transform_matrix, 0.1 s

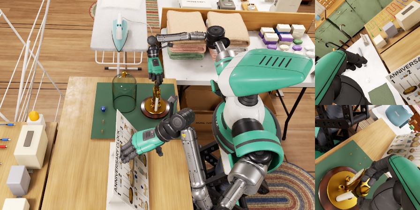R 340 -433 189, 2 1 -100, -24 97 0, 27, tips 15 26 125, 24 68 125, 6 68 125, -10 40 65, -22 39 59. L 436 240 492, 0 0 -100, -100 0 0, 96, tips 15 12 123, 21 -106 124, 4 -106 125, -13 -107 122, -28 -104 102. Base. Camera 473 801 1336, -8 -67 -73, -100 4 7
right matrix: -0.971 -0.239 0.017 0.340 -0.239 0.971 0.008 -0.433 -0.019 0.003 -1.000 0.189; gripper: 0.027; thumb: 0.015 0.026 0.125; index: 0.024 0.068 0.125; middle: 0.006 0.068 0.125; ring: -0.010 0.040 0.065; little: -0.022 0.039 0.059
left matrix: 0.000 -1.000 0.003 0.436 -1.000 0.000 -0.002 0.240 0.002 -0.003 -1.000 0.492; gripper: 0.096; thumb: 0.015 0.012 0.123; index: 0.021 -0.106 0.124; middle: 0.004 -0.106 0.125; ring: -0.013 -0.107 0.122; little: -0.028 -0.104 0.102
base: 0.000 0.000 0.000

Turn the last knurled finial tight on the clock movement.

right matrix: -0.745 -0.667 0.006 0.339 -0.667 0.745 0.005 -0.432 -0.008 0.000 -1.000 0.189; gripper: 0.018; thumb: 0.015 0.032 0.125; index: 0.024 0.063 0.125; middle: 0.006 0.063 0.125; ring: -0.010 0.041 0.065; little: -0.022 0.039 0.060
